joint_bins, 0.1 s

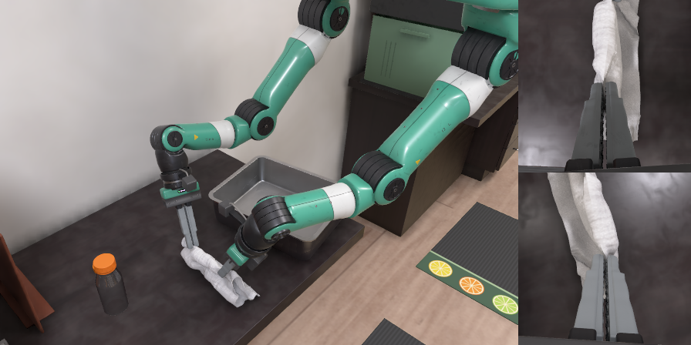R joints 7 36 68 -155 99 -75, 468 -153 817, 12 40 -91, 96 -30 -1, 2. L joints -14 41 56 -152 85 -65, 467 -35 816, 8 -50 -86, -99 -17 1, 2. Torso joints 242. Base. Camera 871 499 1524, -57 -60 -56, -73 68 0

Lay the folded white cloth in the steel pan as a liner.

127 133 110 128 113 132 15 129 129 116 129 111 133 15 128 128 128 128
